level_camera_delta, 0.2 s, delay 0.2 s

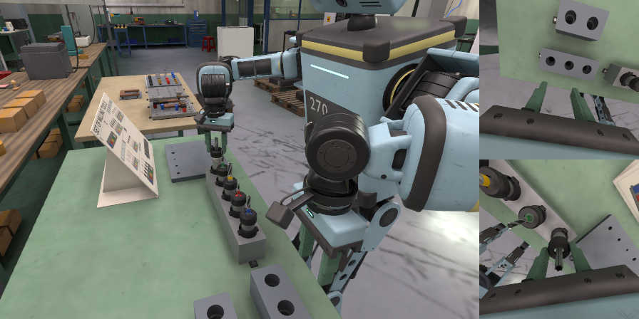R -74 415 829, 1 100 0, -97 1 24, 40. L 122 355 309, 0 100 0, -31 0 95, 46. Base. Camera 1413, 0 48 88, 100 -1 0

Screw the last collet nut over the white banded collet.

R500523500500523500490 L500500500500500500500 B500500500
